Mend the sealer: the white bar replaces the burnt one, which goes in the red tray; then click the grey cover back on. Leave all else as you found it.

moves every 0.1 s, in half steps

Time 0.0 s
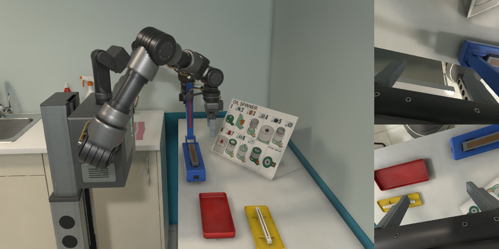C518 R519614588500600500498500600110e472524539 L497639713500600500501500400110e439553728

hold
B500500505
B500500517
B500500534
L497500502 B500500550
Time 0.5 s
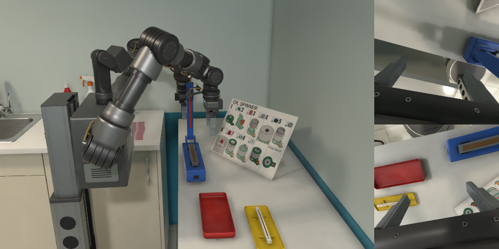C518 R519615595500600500492500600110e474524542 L489639718500600500508500400110e432553729

B500500562
R496500505 L495500503 B500500569
B500500572
B500500568
B500500562
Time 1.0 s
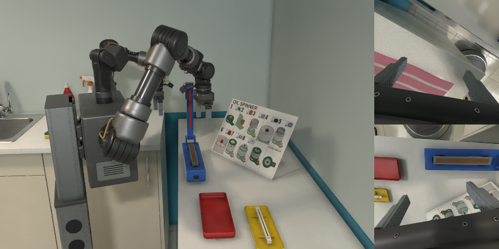C518 R512615623500600500468500595110e482524560 L452639735500600500532500405110e396553732

B500500551
B500500536
R503500498 L503500498 B500500519
hold
R505500494 L505498497
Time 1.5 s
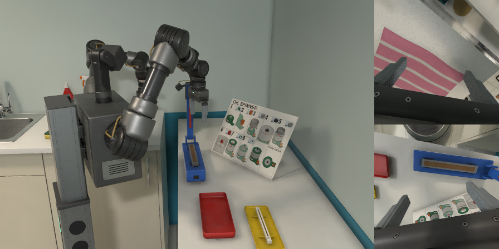C518 R508615633500600500459500591110e484524569 L439639739500600500541500409110e379553730

L503498498
hold
hold
hold
hold
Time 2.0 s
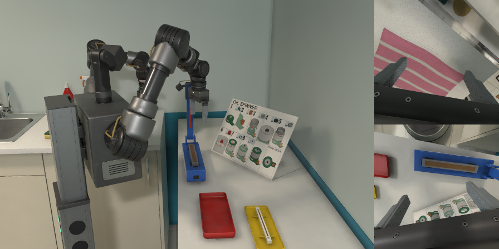C518 R508615632500600500460500591110e484524569 L439639738500600500540500409110e380553730

hold
R498502501501508502500
R498504504501516502493
R495508511502532503500
R493510514503546505488
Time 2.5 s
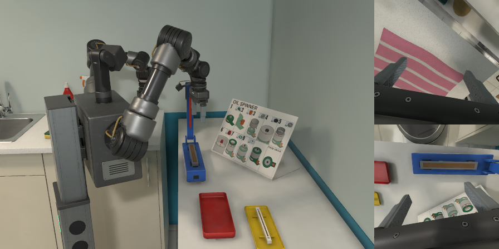C518 R508616634498600501474498596098e486525569 L439639738500600500540500409110e380553730

R492514517504560507500
R492516517504564507494
R491518518504566507500
R489516520506568508494
R490516521506570508500
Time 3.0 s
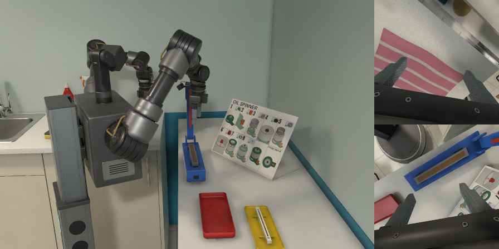C518 R506619638494600507529495596086e494530569 L439639738500600500540500409110e380553730

R492516520506568508494
R492516520504568507500
R492516520504568507494
R492516520506570508500
R492516520506568508494
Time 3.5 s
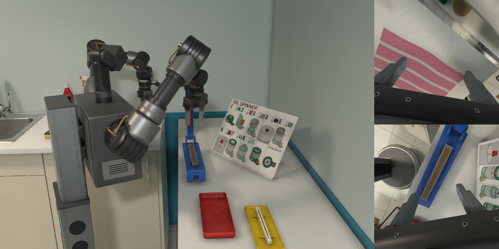C518 R504624643494599515577495563069e502535569 L439639738500600500540500409110e380553730

R494518519506568508500
R494516519504568507496
R494516519504564507500e510516510
R492514517504556507500e505512511
R495510511503542505500
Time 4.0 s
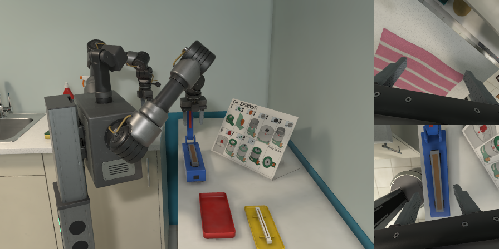C518 R502627648498598520599499516064e506540571 L439639738500600500540500409110e380553730

R497506507502528503500
R499502503
R498502501500504500497
R500500500500500500497
hold
hold
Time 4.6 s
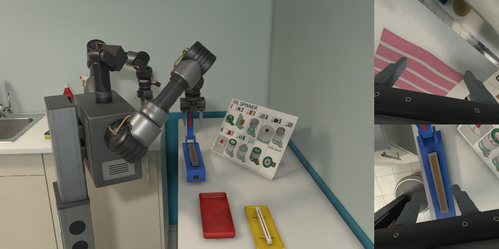C518 R502628649499598521600500507061e506541572 L439639738500600500540500409110e380553730

hold
hold
R499512498497500499500
R499528496493500500494
R500558493488500501500
R502582492483502500488
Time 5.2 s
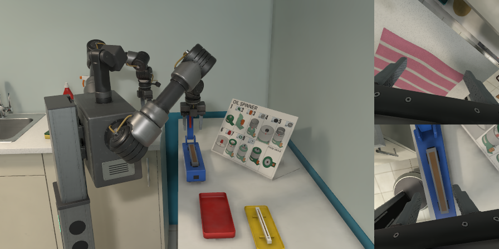C518 R502635648498599516600500507061e507543575 L439639738500600500540500409110e380553730

R500602490480502499500
R500606490479500497485
R500592490482500498500
R499576491487500499500
R501556494493500500500
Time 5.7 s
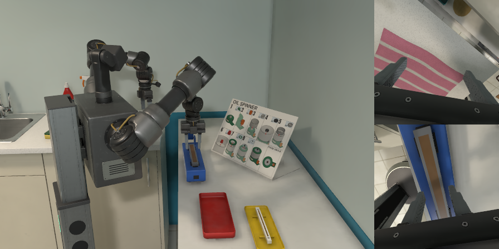C518 R502658646499600501600501506046e507556588 L439639739500600500540500409110e380553730

R501548497497500499500
R500538500
R499530498
R499516498
R499506498
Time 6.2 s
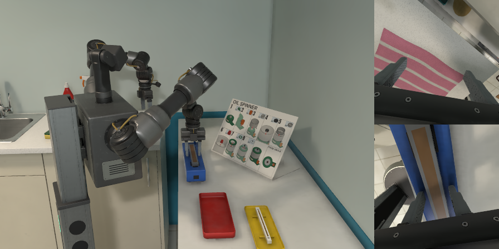C518 R502665645500600500600500506046e509562591 L439639738500600500540500409110e380553730

R500500500
R500500500500500500460
R500498500500500500460
R500500500500500500460
hold
R500500500500500500469
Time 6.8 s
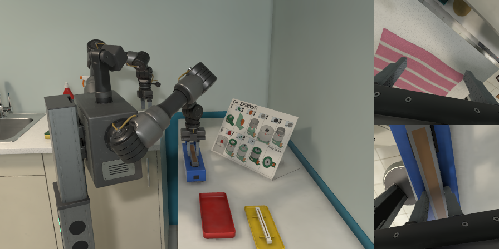C518 R502665645500600500600500506029e509562591 L439639738500600500540500409110e380553730

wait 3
R502478499
R502458499
R500454500
hold
R499498498
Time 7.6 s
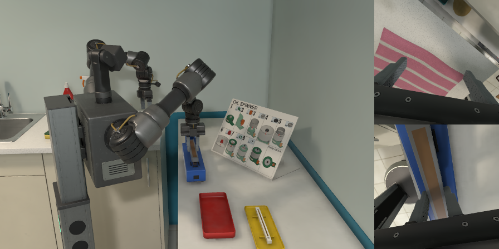C518 R502659645500600500600500506029e508559590 L439639738500600500540500409110e380553730

hold
hold
hold
hold
R499498498
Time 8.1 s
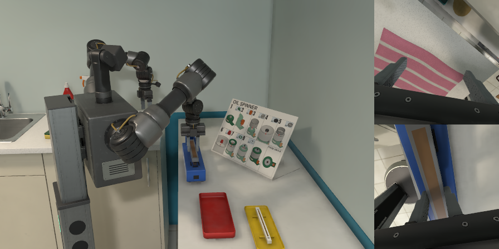C518 R502660645500600500600500506029e508559590 L439639738500600500540500409110e380553730

hold
hold
R499488498
R501472497
R507444493
R516430484
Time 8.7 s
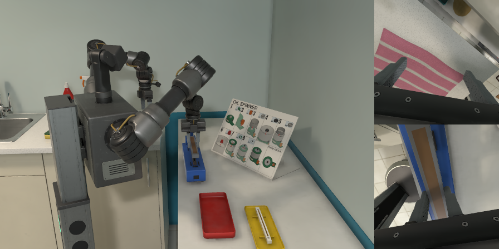C518 R503652645500600500600500506029e507555588 L439639738500600500540500409110e380553730

R540444463
R566476441
R583508427
R585528425
R578544430
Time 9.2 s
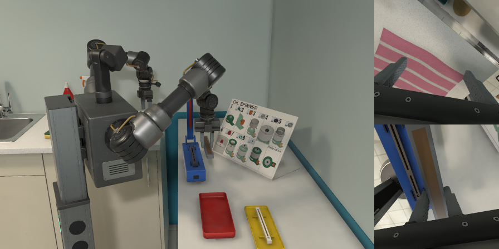C518 R519651630499600500600501506029e515551574 L439639738500600500540500409110e380553730

R570556436499498498500
R551576454
R530594473
R514598488e541578506
R505586497
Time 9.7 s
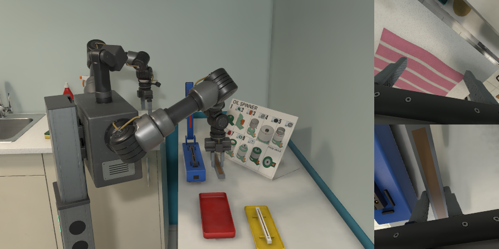C518 R529671621500600500600500507029e525564569 L439639738500600500540500409110e380553730

R500564500
R499546498
R499532498
R498524501e508526502
R498514501
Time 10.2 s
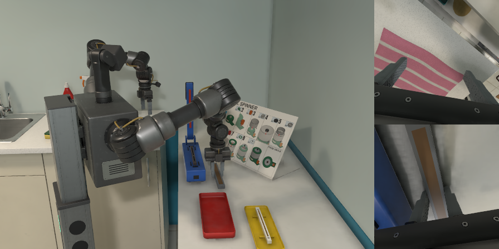C518 R528681621500600500600500507029e529574571 L439639738500600500540500409110e380553730

hold
hold
R502502499500500500517
hold
hold
hold
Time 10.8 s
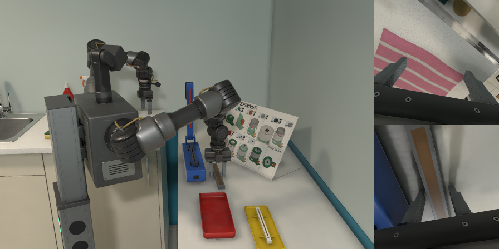C518 R529681621500600500600500507046e529575571 L439639738500600500540500409110e380553730

R499496498
R497488499
R500476500
R500452500
R500430500
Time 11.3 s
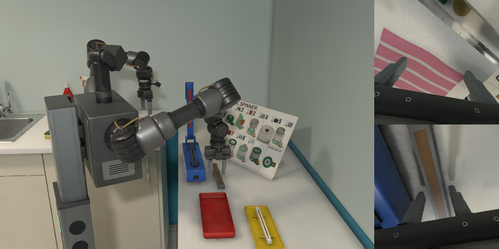C518 R529677621500600500600500507046e528572569 L439639738500600500540500409110e380553730

R495410503
R488402511503500501500
R474402525507500500500
R461412539511500502500
R447426553516502502500
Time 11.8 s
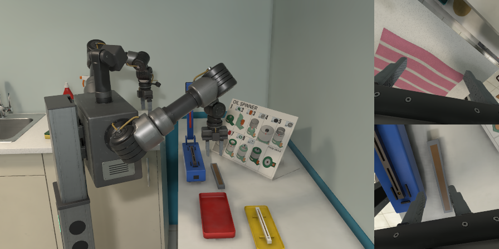C518 R524654625500600504600500507046e523558565 L439639738500600500540500409110e380553730

R437438564518502502503e475468510
R429448570520500501500
R427454571518500502500
R433458565518500502500
R442464557516500502500
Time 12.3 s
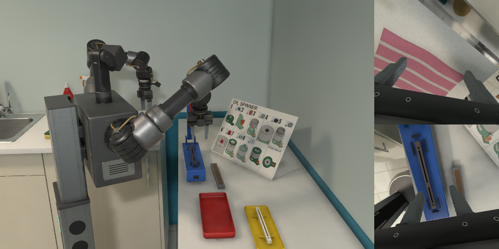C518 R508641642499598519600500506049e518552569 L439639738500600500540500409110e380553730

R459474540513500501500
R474484525508500502500
R489492512
R496496505
hold
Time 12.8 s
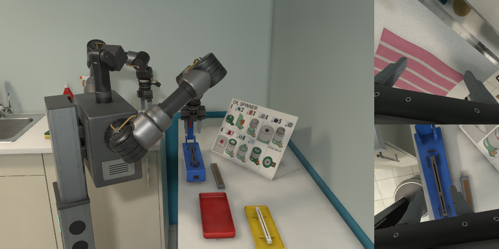C518 R502637648498597525600500506049e516551571 L439639738500600500540500409110e380553730

hold
R501508497497500499500
R499520496493500500493
R501542494484500498500
R501560494479500497485
R500576493474500498500
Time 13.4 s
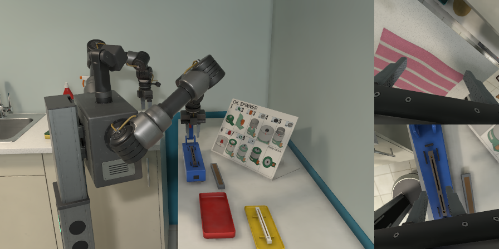C518 R502644647499599517600500506034e514554577 L439639738500600500540500409110e380553730

R499578491473500499500
R500570490477500499500e478534556
R501554494484500498500
R501544497
R499538498497500499497
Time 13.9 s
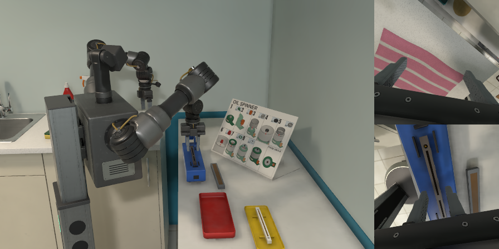C518 R502660646500600500600500506034e510562589 L439639738500600500540500409110e380553730

R501534497
R502526499
R500514500
hold
hold
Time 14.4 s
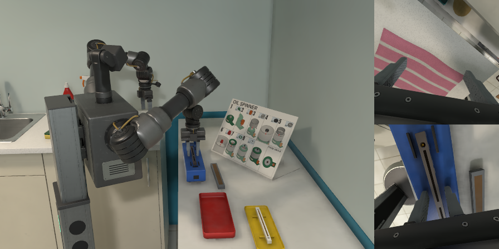C518 R502666646500600500600500506031e511566591 L439639738500600500540500409110e380553730

R500500500500500500469
R502500499
hold
hold
hold
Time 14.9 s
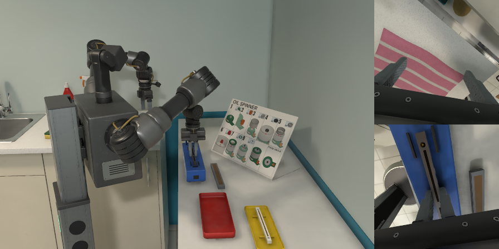C518 R502666645500600500600500506013e511566591 L439639738500600500540500409110e380553730

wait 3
R499488498
R499476498
R500456500
R499444496
R504430478
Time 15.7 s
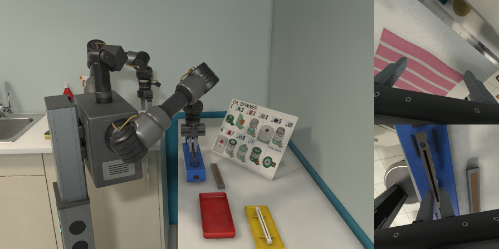C518 R502658645500600500600500506013e510561589 L439639738500600500540500409110e380553730

R510432450
R515452419500502500500
R520478397
R522494386e541476404
R523496385e537478402
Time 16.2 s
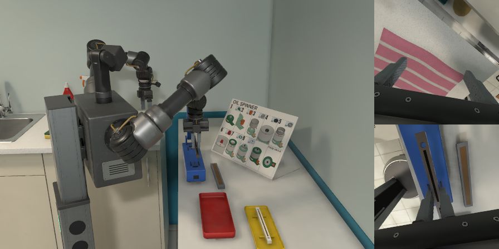C518 R506649626500600501600500505013e517552570 L439639738500600500540500409110e380553730

R522496386e532482401
R522496386498502501500e530488398
R522496386e524492397
R523496385e518494391
R523496385e511496388
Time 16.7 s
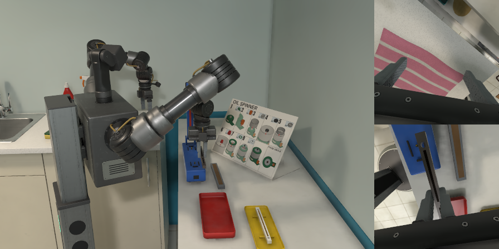C518 R511648598500600501600500505013e524549544 L439639738500600500540500409110e380553730

R522496386
R520494387500502500500
R520496387
R522496386e485508382
R523496388
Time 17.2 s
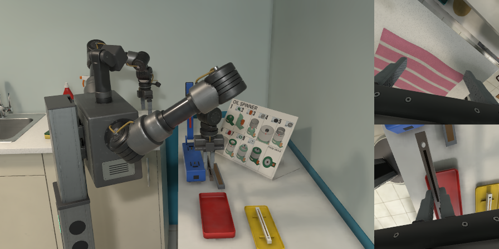C518 R516647570500600501600500504013e524550514 L439639738500600500540500409110e380553730

R523496388497502499500
R521496389
R518496396
R519496407e463530402
R513496431e469522429
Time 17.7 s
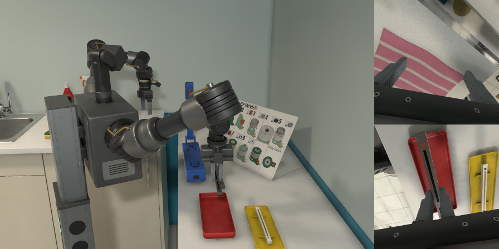C518 R521646544500600501600500503013e516557486 L439639738500600500540500409110e380553730

R510496457e481514457
R505496479e490506482
Re497500495
hold
R501500502
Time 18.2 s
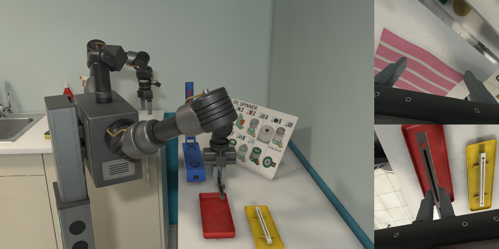C518 R523646538500600500600500503013e513559480 L439639738500600500540500409110e380553730

hold
R499504503
R499514503
R499532506
R500554507
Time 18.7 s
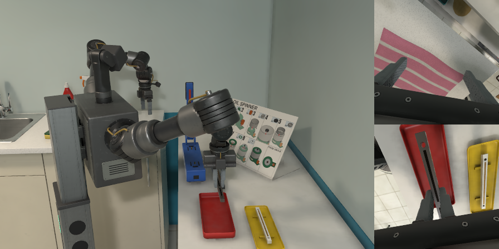C518 R523650539500600500600500503013e515561481 L439639738500600500540500409110e380553730

R501572512
R500588514e548560525
R500594514502502499500
R500592510
R500578507502500499500e532566515
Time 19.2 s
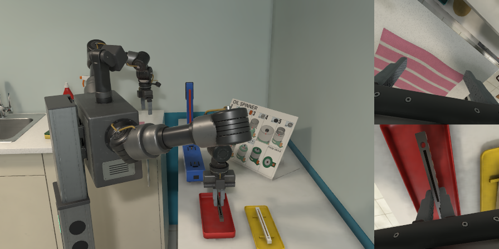C518 R523672542500600500600500502013e526574487 L439639738500600500540500409110e380553730

R498558504e522558507
R498540501
R500528500
R500518500
hold
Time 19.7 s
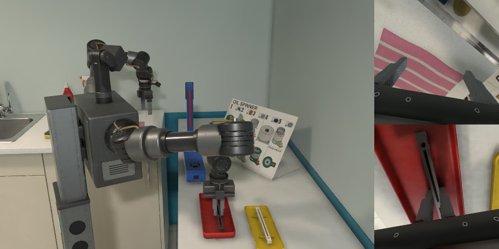C518 R523680542500600500600500502013e529583489 L439639738500600500540500409110e380553730

hold
hold
R500500500500500500517
hold
R500500500
hold
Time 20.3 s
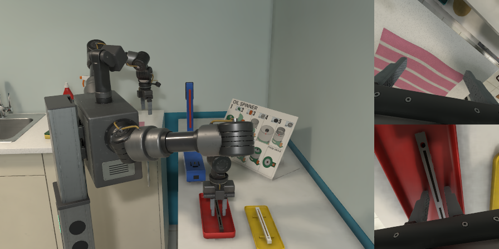C518 R523680543500600500600500502030e530584489 L439639738500600500540500409110e380553730

R499494498
R500482500
R500458500
R500432500
R508410497500500500503
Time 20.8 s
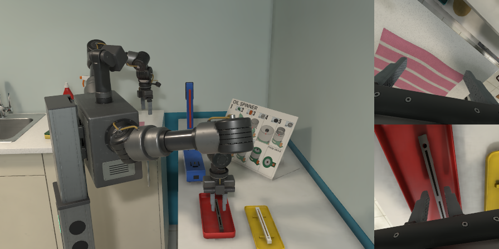C518 R523673542500600500600500502030e527579487 L439639738500600500540500409110e380553730

R523400494e465440478
R548408489500502500508e467450479
R575430483e476470482
R596454478498502501506e490488492
R609472475e501494504
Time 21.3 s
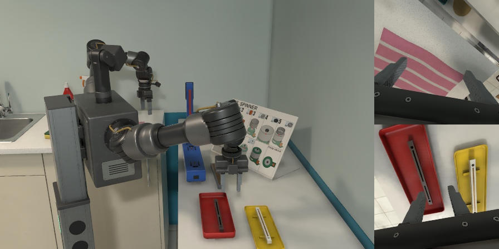C518 R536653539500600501600500502044e521570482 L439639738500600500540500409110e380553730

R609484475500500500504e506496513
R602488476
R583490480499500498500
R558494485
R533498492
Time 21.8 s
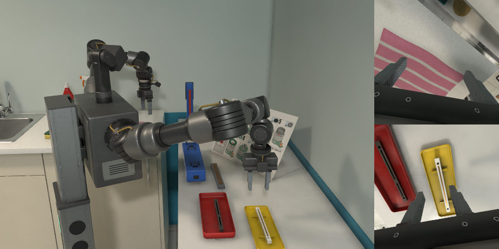C518 R558650534499600501600501501048e523569486 L439639738500600500540500409110e380553730

hold
R504500499499500498503
R500500500
hold
hold
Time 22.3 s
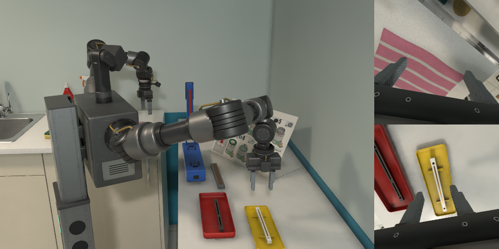C518 R560650534500600500600500501051e523569487 L439639738500600500540500409110e380553730

hold
hold
R498510497500500500497
R498522494
R499544488
R500562483500500500486
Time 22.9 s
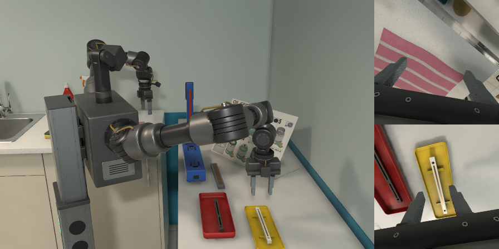C518 R560655532500600500600500501042e524571486 L439639738500600500540500409110e380553730

R501578480
R501582477
R500570483
R500554490
R499542496
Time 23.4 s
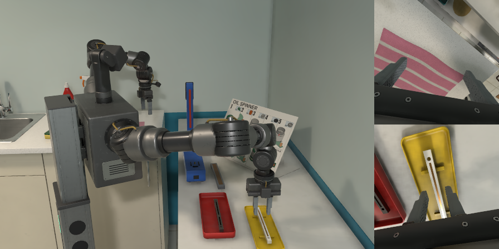C518 R560672529500600500600500501034e526581483 L439639738500600500540500409110e380553730

R499538498
R500532500
R500526500
R500516500
hold
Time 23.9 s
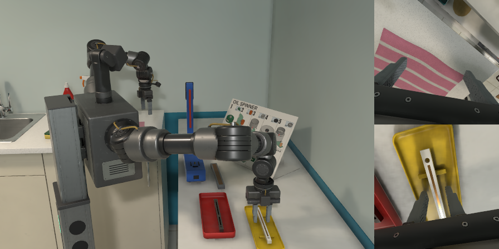C518 R560679528500600500600500501034e527585483 L439639738500600500540500409110e380553730

hold
R500498500500500500466
hold
hold
hold
hold
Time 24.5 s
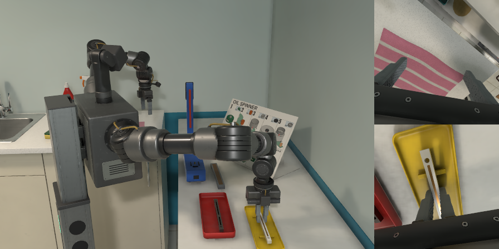C518 R560679528500600500600500501013e527585483 L439639738500600500540500409110e380553730

hold
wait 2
R500486500
R500470500
R498440501
R496416505
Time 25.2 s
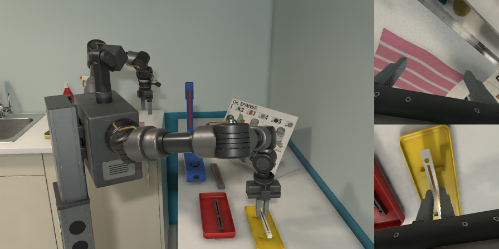C518 R560671529500600500600500501013e526582483 L439639738500600500540500409110e380553730

R489400522503500501500
R476404543
R461424570503500501500
R450450587506500501500e507460539
R442472600506498501500
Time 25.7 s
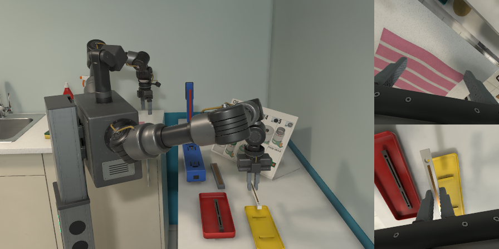C518 R552652543500600503600500501013e524572486 L439639738500600500540500409110e380553730

R443482604508498502500
R439486606
R441486605508500502500
R441486605508498502500e517476571
R441484605508498502500
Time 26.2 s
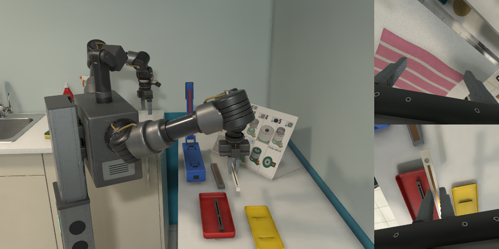C518 R537649569500600509600500503013e529566502 L439639738500600500540500409110e380553730

R441484605507498500500
R441484605507500500500
R443486604507498500500
R443484604508498502500e503480590
R441484605508498502500e498478593
